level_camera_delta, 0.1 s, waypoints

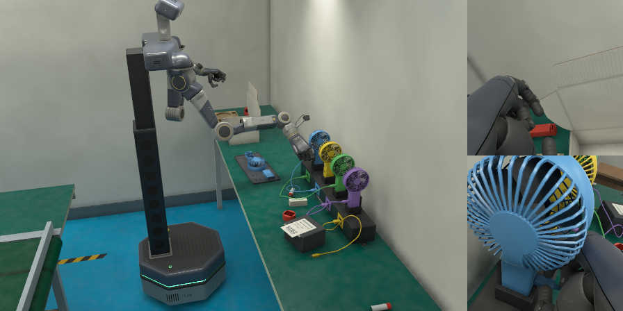R 337 930 1871, 44 90 -2, 21 -12 -97, 2, tips 15 35 106, 18 58 108, 6 46 62, -10 43 56, -22 41 51. L -104 746 2558, 46 89 -7, -77 36 -52, 17, tips 17 -25 106, 17 -70 108, 6 -44 74, -10 -41 66, -21 -39 60. Base. Camera 1051, -2 43 90, 100 4 0

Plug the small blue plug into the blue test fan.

R493493499500501499507t500494501i499505500m500500500r500500500l500500500 L500500500500499500501t500500500i500500500m500500499r500500499l500500500 B500501500
